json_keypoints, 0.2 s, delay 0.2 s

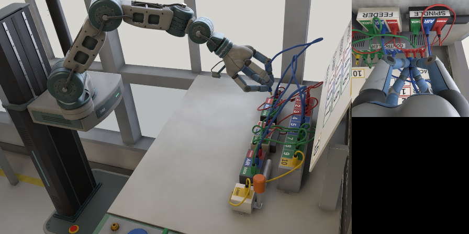R 771 63 1031, 77 2 -64, 45 69 56, 6, tips 0 -15 155, 16 0 156, 0 10 153, -10 0 153. Base. Camera 938 -900 1634, -37 72 -59, 92 38 -12
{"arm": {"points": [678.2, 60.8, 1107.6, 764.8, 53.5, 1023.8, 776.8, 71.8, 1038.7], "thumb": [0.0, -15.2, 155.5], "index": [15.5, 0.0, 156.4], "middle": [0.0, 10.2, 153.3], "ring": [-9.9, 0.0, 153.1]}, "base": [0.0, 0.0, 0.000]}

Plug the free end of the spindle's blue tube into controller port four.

{"arm": {"points": [737.9, 53.3, 1098.1, 826.6, 48.6, 1016.8, 835.6, 62.4, 1028.2], "thumb": [0.0, 8.8, 140.0], "index": [-21.9, 0.0, 127.6], "middle": [0.0, -19.5, 130.0], "ring": [20.2, 0.0, 129.3]}}
